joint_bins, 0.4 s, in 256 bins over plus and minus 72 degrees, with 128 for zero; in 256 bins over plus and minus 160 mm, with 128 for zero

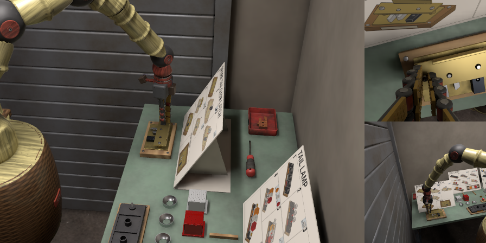R joints -40 33 34 76 0 37 55, 512 411 62, 0 0 -100, -25 -97 0, 8. Torso joints 263. Base. Camera 647 -972 1078, -4 80 -59, 100 5 0

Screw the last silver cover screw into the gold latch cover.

128 128 128 128 128 128 193 32 128 128 128 128
